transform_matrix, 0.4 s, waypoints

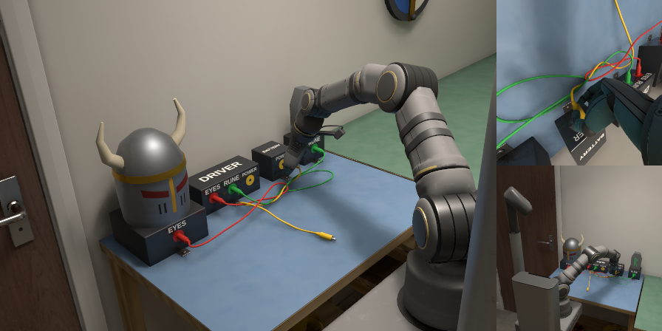R 604 -219 46, 54 -47 -70, 0 83 -56, 3, tips 14 27 91, 15 47 92, 6 38 51. Base. Camera -240 670 655, 68 -59 -44, -68 -73 -7
matrix: -0.841 0.003 0.541 0.604 -0.298 0.832 -0.469 -0.219 -0.452 -0.555 -0.698 0.046; gripper: 0.003; thumb: 0.014 0.027 0.091; index: 0.015 0.047 0.092; middle: 0.006 0.038 0.051
base: 0.000 0.000 0.000

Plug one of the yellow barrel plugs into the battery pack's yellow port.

matrix: -0.924 0.040 0.380 0.609 -0.186 0.822 -0.539 -0.223 -0.334 -0.568 -0.752 0.036; gripper: 0.000; thumb: 0.016 0.040 0.084; index: 0.018 0.034 0.084; middle: 0.006 0.038 0.052
